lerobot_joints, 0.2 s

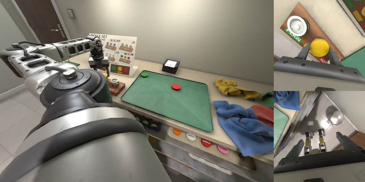R joints 133 40 -102 104 -55 98 -117, 372 -156 316, 0 0 -100, 0 -100 0, 110. L joints 91 122 -94 87 -92 86 38, 133 674 84, 1 3 -100, 96 -29 0, 58. Torso joints 377. Base. Head 63 42. Camera 79 74 438, 34 66 -67, 89 -46 0
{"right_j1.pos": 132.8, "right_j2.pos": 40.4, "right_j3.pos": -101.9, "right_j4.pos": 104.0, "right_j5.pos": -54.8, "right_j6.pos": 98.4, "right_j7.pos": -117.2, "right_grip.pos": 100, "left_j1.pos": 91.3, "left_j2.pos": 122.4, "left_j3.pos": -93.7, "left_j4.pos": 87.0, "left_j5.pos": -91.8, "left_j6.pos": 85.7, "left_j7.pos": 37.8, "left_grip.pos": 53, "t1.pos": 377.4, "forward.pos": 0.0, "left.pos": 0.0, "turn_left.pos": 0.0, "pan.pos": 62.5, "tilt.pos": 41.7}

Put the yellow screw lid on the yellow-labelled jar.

{"right_j1.pos": 132.9, "right_j2.pos": 40.4, "right_j3.pos": -101.9, "right_j4.pos": 104.1, "right_j5.pos": -54.8, "right_j6.pos": 98.4, "right_j7.pos": -117.2, "right_grip.pos": 100, "left_j1.pos": 91.3, "left_j2.pos": 121.9, "left_j3.pos": -94.4, "left_j4.pos": 85.9, "left_j5.pos": -90.7, "left_j6.pos": 86.0, "left_j7.pos": 37.2, "left_grip.pos": 42, "t1.pos": 377.4, "forward.pos": -0.2, "left.pos": 0.0, "turn_left.pos": 0.0, "pan.pos": 62.4, "tilt.pos": 41.7}
